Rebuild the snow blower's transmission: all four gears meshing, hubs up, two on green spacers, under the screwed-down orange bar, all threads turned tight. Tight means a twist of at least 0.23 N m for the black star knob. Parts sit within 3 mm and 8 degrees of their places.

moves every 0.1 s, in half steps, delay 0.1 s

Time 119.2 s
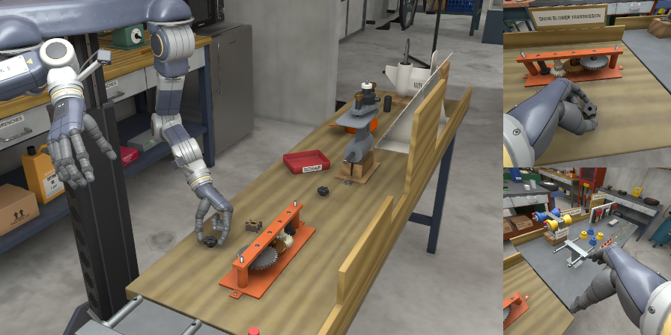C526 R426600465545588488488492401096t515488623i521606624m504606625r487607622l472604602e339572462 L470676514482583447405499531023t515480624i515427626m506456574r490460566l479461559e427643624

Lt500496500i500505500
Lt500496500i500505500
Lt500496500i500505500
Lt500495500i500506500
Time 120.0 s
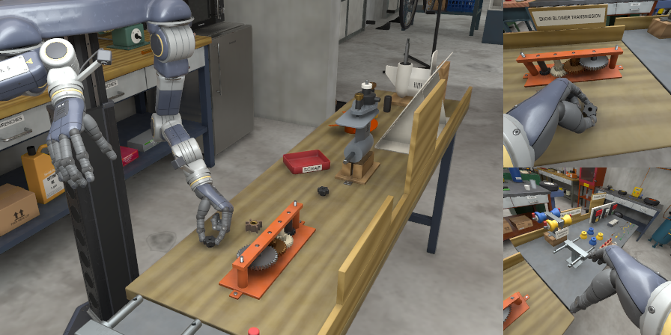C526 R426600465545588488488492401096t515488623i521606624m504606625r487607622l472604602e339572462 L470676514482583447405499531013t515474624i516435626m507456573r490460565l479461559e427643624

Lt501486497i501513496m500500497r500500497l501500497
Lm500500497r500500497
Lt501486496m500500497r500500497l500500498
Li502513496m500500497r500500497l500500498
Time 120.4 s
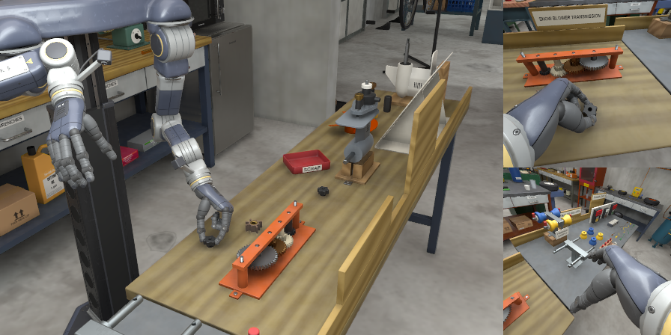C526 R426600465545588488488492401096t515488623i521606624m504606625r487607622l472604602e339572462 L470676514482583447405499531012t515473624i515436625m507456569r490460561l479461555e427643624

L499490502
L500476500m500500497r500499497l500499498
L506462489
L516450472m500500497l500499498
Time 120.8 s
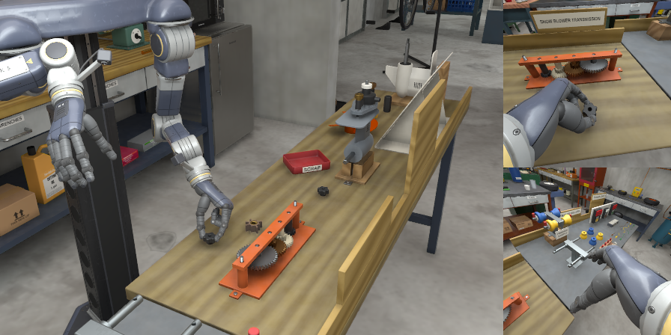C526 R426600465545588488488492401096t515488623i521606624m504606625r487607622l472604602e339572462 L470672514482583447405499531012t515473624i515436625m507456566r490460558l479460553e428644623

L528448450500502500500
L535454434500504500500m500499498r499499499l500499499
L541460425
L542460421500502500500
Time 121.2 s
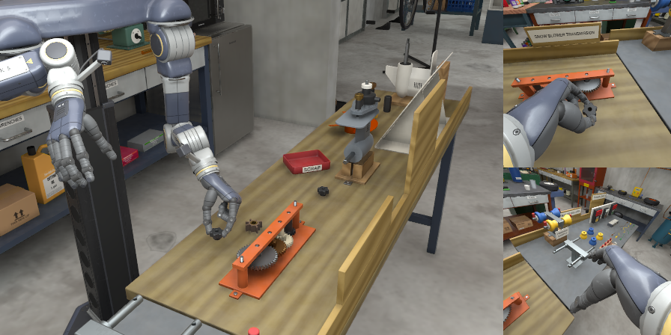C526 R426600465545588488488492401096t515488623i521606624m504606625r487607622l472604602e339572462 L477662501481583447406500533012t515473624i515436625m507455563r490459557l478459551e439647611

L539460423498504499500t501486497i502514496r500498499
L539460424498504499500t501484496i503516495
L539462431t501483496i503517495e565476427
L533468442500502500500t501483495
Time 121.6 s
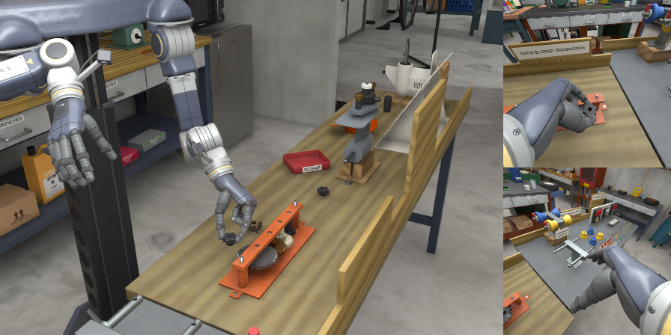C526 R426600465545588488488492401096t515488623i521606624m504606625r487607622l472604602e339572462 L486653483480583448406500535012t515473624i516436625m507455563r490457556l478458551e454645592

L525480458
L516496472
L509506486
L503508497
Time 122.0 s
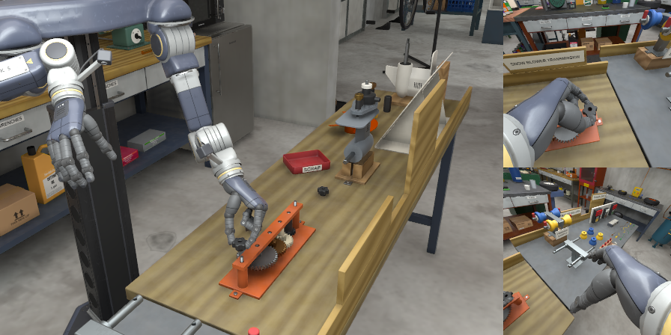C526 R426600465545588488488492401096t515488623i521606624m504606625r487607622l472604602e339572462 L491651474480583448407499536012t515472624i516436626m507455563r490457556l478458551e463641582

L502506501
L499504502
L499502504
L499502504
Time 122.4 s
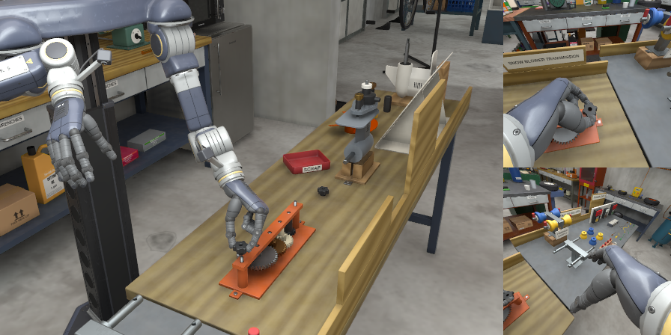C526 R426600465545588488488492401096t515488623i521606624m504606625r487607622l472604602e339572462 L491652474480583448407500536012t515472624i516436626m507455563r490457556l478458551e463641582

hold
hold
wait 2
L501506503
L504512501
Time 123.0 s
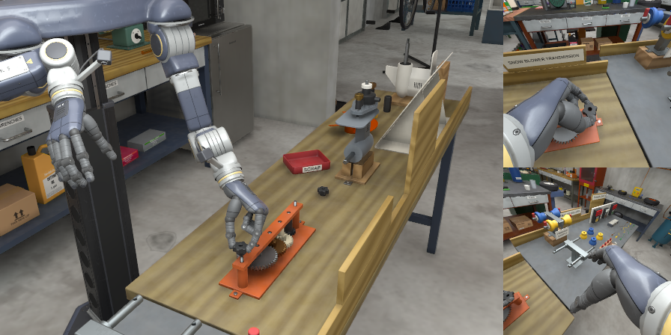C526 R426600465545588488488492401096t515488623i521606624m504606625r487607622l472604602e339572462 L491652474480583448407500536012t515472624i516436626m507455563r490457556l478458551e462641582

L502512501
L499510502
L499512504
L499512504
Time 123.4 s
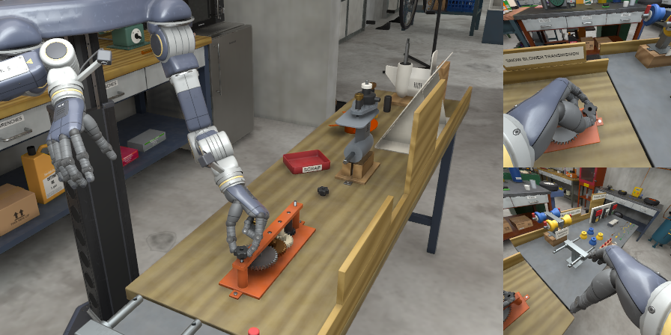C526 R426600465545588488488492401096t515488623i521606624m504606625r487607622l472604602e339572462 L491655474480583448407500536012t515472624i516436626m507455563r490457556l478458551e462641583

L501506503
Lt502484495
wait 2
Lt501492498i501509497
Lt500499500i500499500
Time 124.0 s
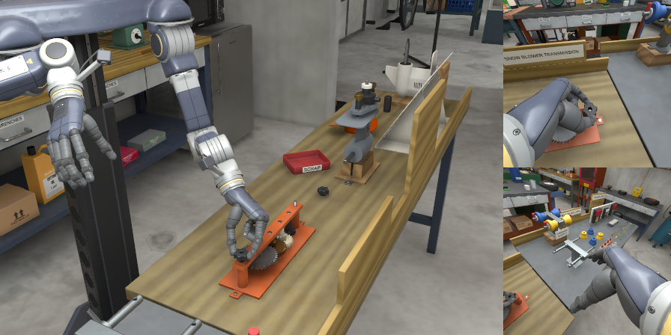C526 R426600465545588488488492401096t515488623i521606624m504606625r487607622l472604602e339572462 L491657474480583448407500536013t515473624i516436625m507455563r490457556l478458551e462642583

Lt500501500i500498500
Lt500502500i500497500
L499500502503498497500t500503500i500497500
L498498499508494496500t500508500i500491500m500501503r500501502l500501501
L498496499515492494500t500512500i500488500m500501507r500503503l501503503
L496496499522488493500t500508500m500502507r500501505l501502505
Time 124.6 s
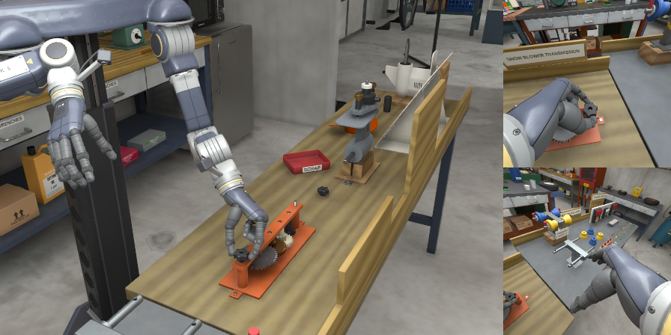C526 R426600465545588488488492401096t515488623i521606624m504606625r487607622l472604602e339572462 L491657474482585450406500534020t515477624i516430626m507455564r490457556l478459551e462641582

L496496499524484491500m499500506r500501504
L496496499526484492500m499500504l500500502
L497496497528484493500m500499503r500500502l500499503
L497496497529482495500m500500502r500500502
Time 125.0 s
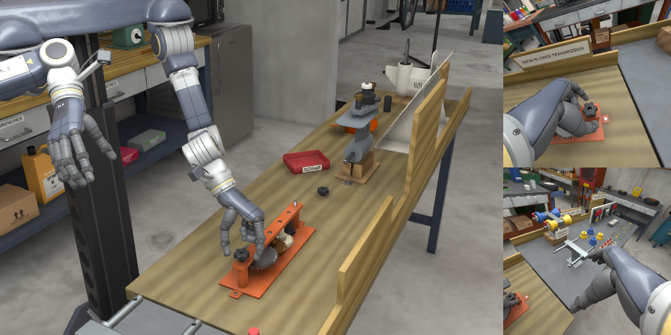C526 R426600465545588488488492401096t515488623i521606624m504606625r487607622l472604602e339572462 L491657474492593465403500523032t515485624i516421626m506457572r490459561l479461556e464637573

L497496497529482495500r500500502l500500502
L499496497529484495500r500500502l500500501
L498498499526486498500r500500502
L498498499522488499500r500500502l501500501
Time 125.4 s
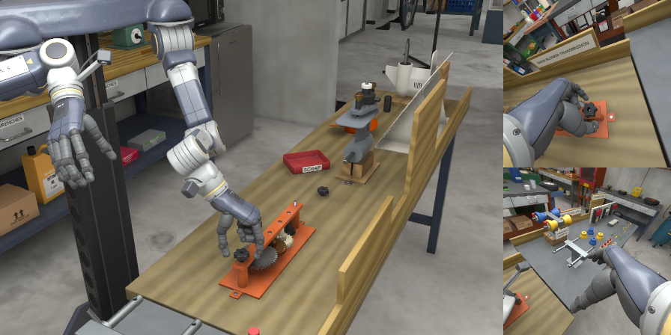C526 R426600465545588488488492401096t515488623i521606624m504606625r487607622l472604602e339572462 L491657473499599486401500510032t515486624i516421626m506457574r490459564l478461558e465628559

L500498500515490499500
L499496502511494499500
L499498502506496500500
L499498502
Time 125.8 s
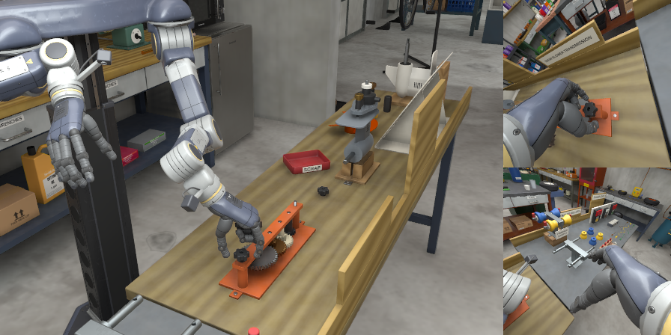C526 R426600465545588488488492401096t515488623i521606624m504606625r487607622l472604602e339572462 L491657473500600499400500503032t515486624i516421626m506457574r490459566l479461559e464621552

hold
hold
L523500495
L540502488
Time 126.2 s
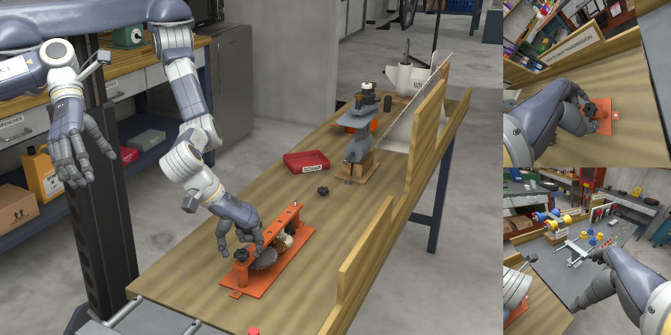C526 R426600465545588488488492401096t515488623i521606624m504606625r487607622l472604602e339572462 L491657473500600500400500502032t515486624i516421626m506457574r490459566l479461559e464620551

L526500498
L509500516i499500500
L508500526t501491500
L514500528t499490500
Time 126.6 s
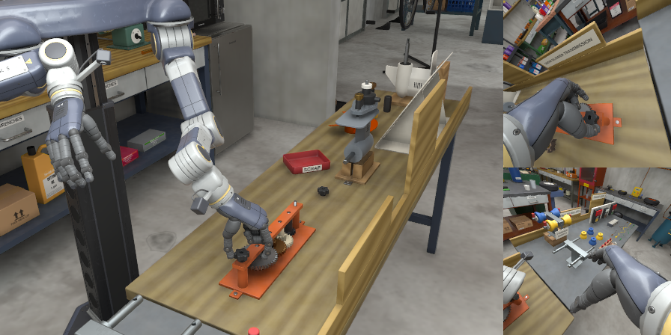C526 R425600465545588488488492401096t515488623i521606624m504606625r487607622l472604602e339572462 L495657472500600500400500502039t516493624i515421626m506457574r490459566l479461559e465620551

L519502524t497488500
L524502517t498486500
L526500505t501484500
L523500493t503486500
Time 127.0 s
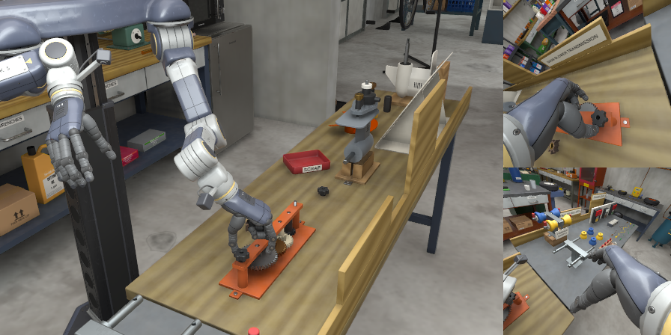C526 R425600465545588488488492401096t515488623i521606624m504606625r487607622l472604602e339572462 L498657477500600500400500502037t511490624i515421626m506457574r490459566l479461559e466622554

L518500485t505489499
L509498480t507493499
L500498477t508498500
L493498478t507503501
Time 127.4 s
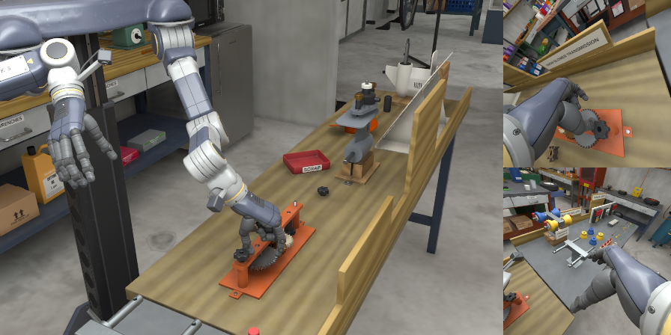C526 R426600465545588488488492401096t515488623i521606624m504606625r487607622l472604602e339572462 L502657474500600501400500502023t511476623i515421626m506457574r490459566l479461559e467619552

L485500482t506506501
L479500488t504509501
L475500498t502511501
L475500506t500512501
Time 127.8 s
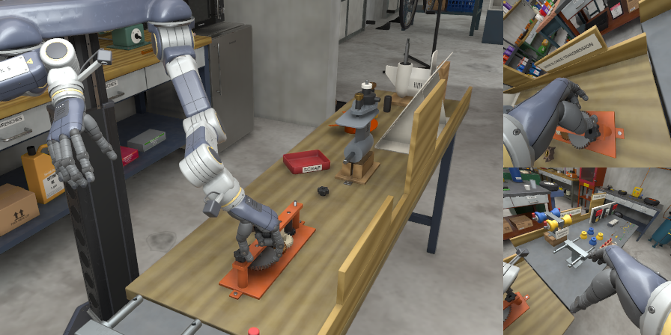C526 R426600465545588488488492401096t515488623i521606624m504606625r487607622l472604602e339572462 L500657470500600500400500502022t519475624i515421626m506457574r490459566l479461559e466616548

L480502516t497512501
L485502526t494512500
L491502531t492509500
L500502532t490505500
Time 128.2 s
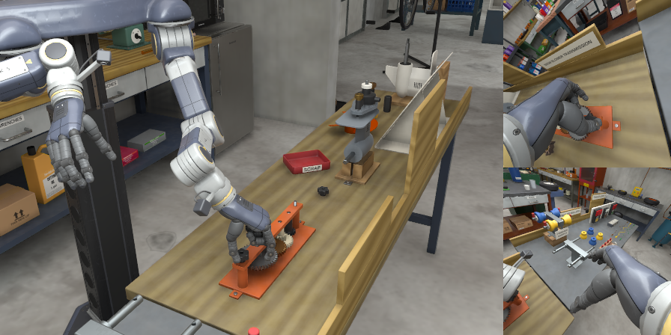C526 R425600464545588488488492401096t515488623i521606624m504606625r487607622l472604602e339572462 L496657471500600500400500502033t523487624i515421626m506457574r490459566l479461559e465619550

L510500527t490501500
L518500521t492498500
L521500513t494495500
L521500505t496493500
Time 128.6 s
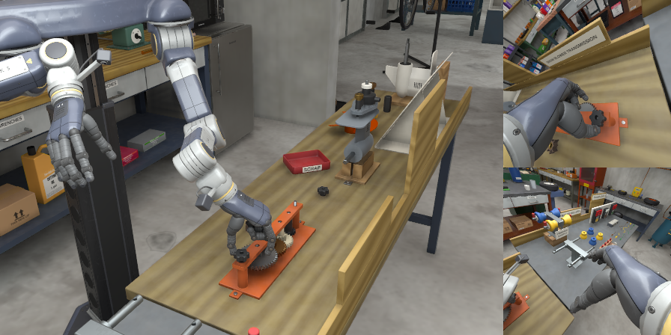C526 R425600465545588488488492401096t515488623i521606624m504606625r487607622l472604602e339572462 L497657476500600500400500502041t514494624i515421626m506457574r490459566l479461559e466622554

L521500495t499491500
L517498487t502489500
L509498480t506489500
L502498475t510489500
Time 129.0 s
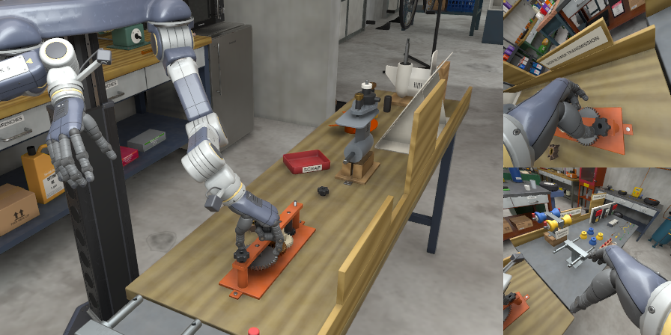C526 R426600465545588488488492401096t515488623i521606624m504606625r487607622l472604602e339572462 L501657475500600501400500502038t505492624i515421626m506457574r490459566l479461559e467621553

L492498474t514491500
L483500475t515497501
L475502485t513504501
L472502495t509509502
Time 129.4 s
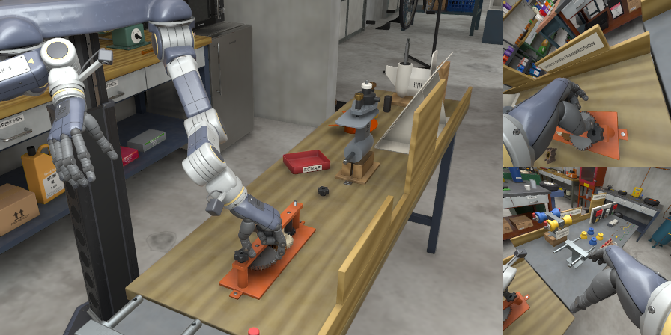C526 R426600465545588488488492401096t515488623i521606624m504606625r487607622l472604602e339572462 L502657471500600501400500502021t513474622i515421626m506457574r490459566l479461559e466617549

L472500507t505511502
L477500517t501512502
L485500525t497511501
L494502530t494510500e510518520
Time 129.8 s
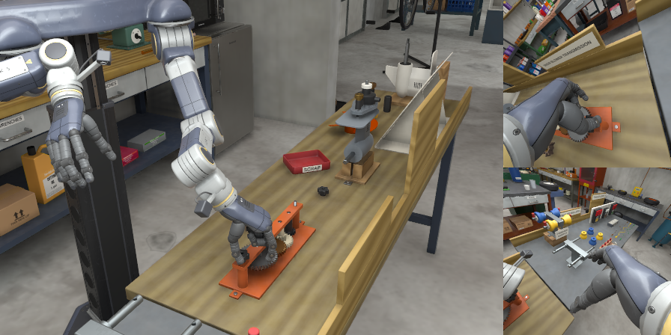C526 R425600464545588488488492401096t515488623i521606624m504606625r487607622l472604602e339572462 L497657470500600500400500502027t525481624i515421626m506457574r490459566l479461559e465618549

L502502530t493507500
L512502527t492503500
L518500521t490498500
L521500513t489493500
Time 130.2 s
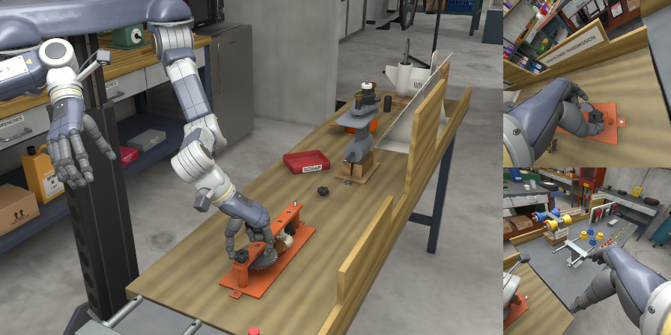C526 R425600465545588488488492401096t515488623i521606624m504606625r487607622l472604602e339572462 L496657475500600500400500502041t523495624i515421626m506457574r490459566l479461559e466622554

L516500508t490489500
Lt494487500
Lt498488499
Lt501490499
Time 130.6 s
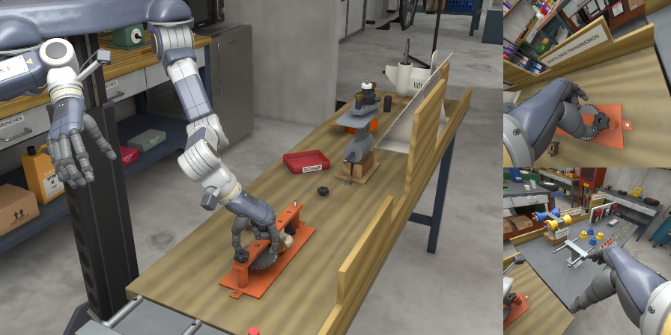C526 R426600465545588488488492401096t515488623i521606624m504606625r487607622l472604602e339572462 L499658477500600500400500502037t510491624i515421626m506457574r490459566l479461559e467622555

Lt503492499
L507498498t504494500
L515498494t505495500
L515498486t506496500
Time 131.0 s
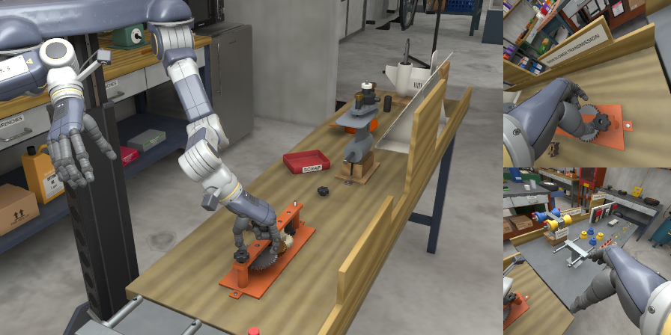C526 R426600465545588488488492401096t515488623i521606624m504606625r487607622l472604602e339572462 L500658477500600501400500502031t509484623i515421626m506457574r490459566l479461559e468622554

L509498480t507496501
L502498482t508499501
Lt509503501
Lt508505501
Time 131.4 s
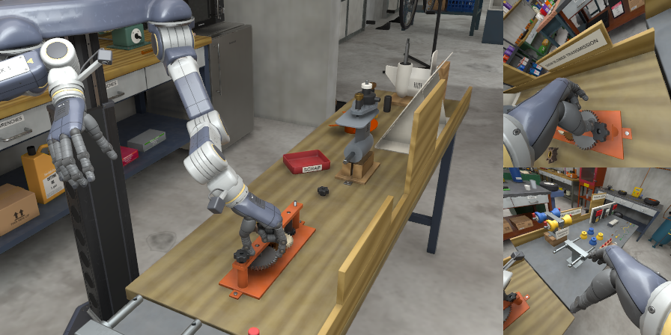C526 R426600465545588488488492401096t515488623i521606624m504606625r487607622l472604602e339572462 L503657474500600501400500502025t511478624i515421626m506457574r490459566l479461559e468619552

Lt509507501
Lt509508501
L493500491t509509501
L488500481t510510501
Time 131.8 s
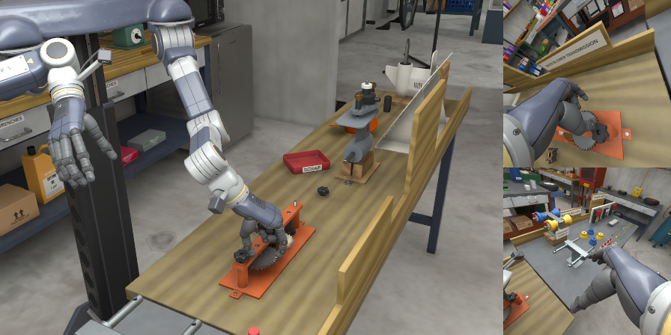C526 R426600465545588488488492401096t515488623i521606624m504606625r487607622l472604602e339572462 L503657474500600501400500502025t513479624i515421626m506457574r490459566l479461559e468619552

L486500480t511511501
Lt512513501
Lt509515501
Lt506516500
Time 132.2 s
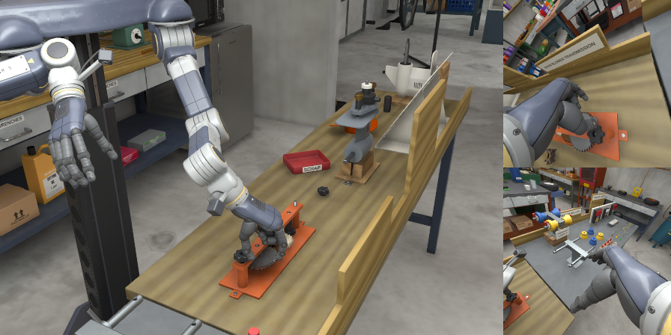C526 R426600465545588488488492401096t515488623i521606624m504606625r487607622l472604602e339572462 L503657471500600500400500502025t518479624i515421626m506457574r490459566l479461559e467617550

Lt505517500
L484502497t504517500
L477502492t503518500
L474502489t502519500
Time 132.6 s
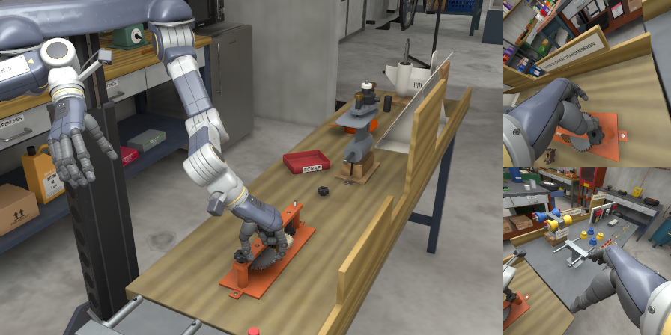C526 R426600465545588488488492401096t515488623i521606624m504606625r487607622l472604602e339572462 L503657471500600500400500501026t519480624i515421626m506457574r490459566l479461559e467617549

L475502492t502521500
Lt502523500
Lt502525500
Lt501527499
L491504497t501528499
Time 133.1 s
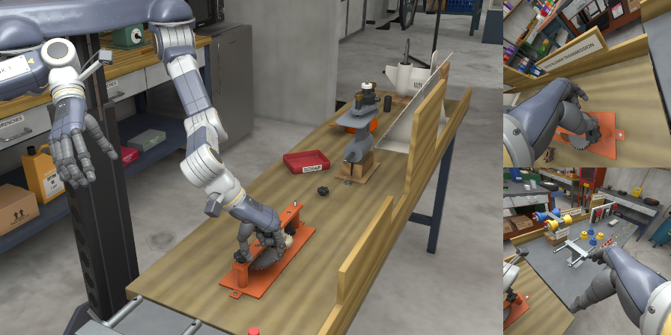C526 R426600465545588488488492401096t515488623i521606624m504606625r487607622l472604602e339572462 L502657470500600500400500501025t517478624i515421626m506457574r490459566l479461559e467616548

L510504495t501530499
L508504490t501528498
L479502480t502523497
L449502482t502517497
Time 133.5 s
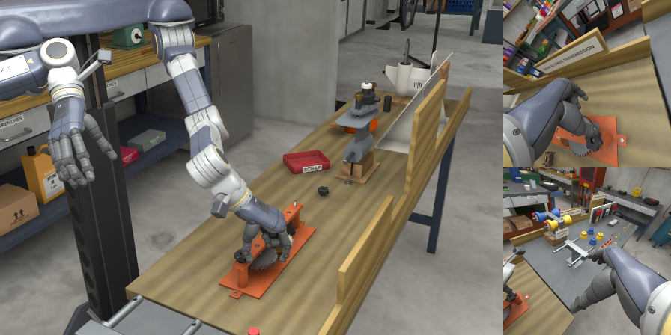C526 R426600465545588488488492401096t515488623i521606624m504606625r487607622l472604602e339572462 L505657469500600500400500502038t515492625i515421626m506457574r490459566l479461559e467614547

L441500501t499505499
L452498524t498484502
L465496541t498480502
L479498542t499485501
